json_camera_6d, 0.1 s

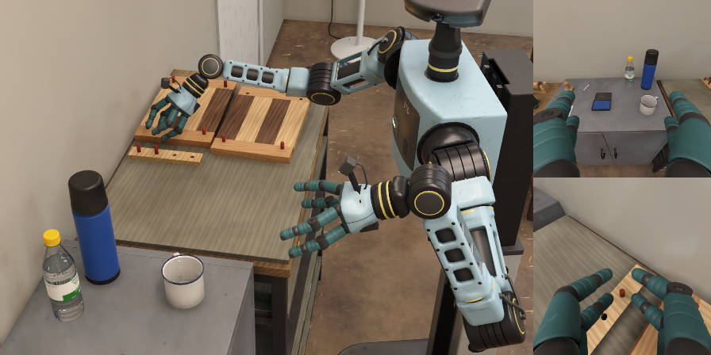R -291 -127 2033, -65 75 8, -50 -51 70, 22, tips 19 -19 131, 19 19 131, -19 20 131, -19 -19 131. L 53 67 1263, -91 21 36, 19 -56 80, 112, tips 19 66 131, 19 -66 131, -19 -66 131, -19 66 131. Base. Camera 1222, -1 -80 -60
{"right": {"position": [-0.291, -0.127, 2.033], "rotation": [-0.567, -0.414, -0.712, -0.500, -0.513, 0.698], "gripper": 0.022, "thumb": [0.019, -0.019, 0.131], "index": [0.019, 0.019, 0.131], "middle": [-0.019, 0.020, 0.131], "ring": [-0.019, -0.019, 0.131]}, "left": {"position": [0.053, 0.067, 1.263], "rotation": [-0.372, -0.800, -0.471, 0.193, -0.563, 0.803], "gripper": 0.112, "thumb": [0.019, 0.066, 0.131], "index": [0.019, -0.066, 0.131], "middle": [-0.019, -0.066, 0.131], "ring": [-0.019, 0.066, 0.131]}, "base": [0.000, 0.000, 0.000]}

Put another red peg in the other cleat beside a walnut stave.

{"right": {"position": [-0.292, -0.127, 2.033], "rotation": [-0.569, -0.413, -0.711, -0.496, -0.518, 0.697], "gripper": 0.022, "thumb": [0.019, -0.019, 0.131], "index": [0.019, 0.019, 0.131], "middle": [-0.019, 0.020, 0.131], "ring": [-0.019, -0.020, 0.131]}, "left": {"position": [0.054, 0.067, 1.263], "rotation": [-0.372, -0.800, -0.471, 0.194, -0.563, 0.803], "gripper": 0.112, "thumb": [0.019, 0.066, 0.131], "index": [0.019, -0.066, 0.131], "middle": [-0.019, -0.066, 0.131], "ring": [-0.019, 0.066, 0.131]}, "base": [0.000, 0.000, 0.000]}
